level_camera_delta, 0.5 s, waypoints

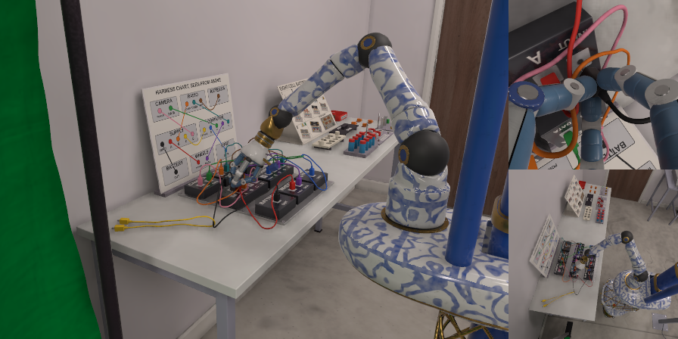R -57 494 1225, -55 82 -15, -80 -57 -18, 6, tips 0 -6 143, 13 5 146, -12 5 146. Base. Camera 1375, 0 34 94, 100 0 0

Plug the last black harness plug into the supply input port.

R500504499500500500494t500510494i478490486m522490486 B500500500
